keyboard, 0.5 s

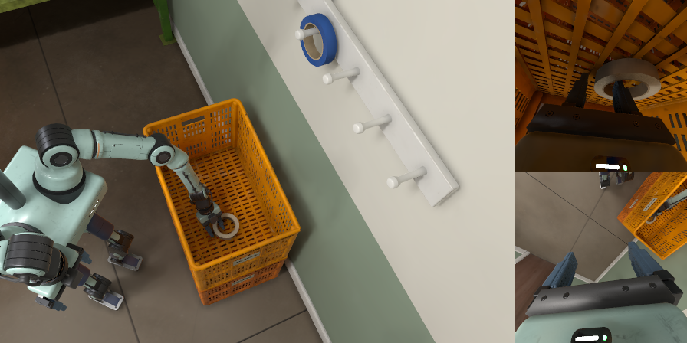R -333 980 192, 0 100 0, 35 0 94, 94. L -58 1824 584, 31 86 -40, 79 0 61, 46. Camera 2237, 6 90 43, 100 -6 0

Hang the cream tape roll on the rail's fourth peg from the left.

L> d1 f4 s2
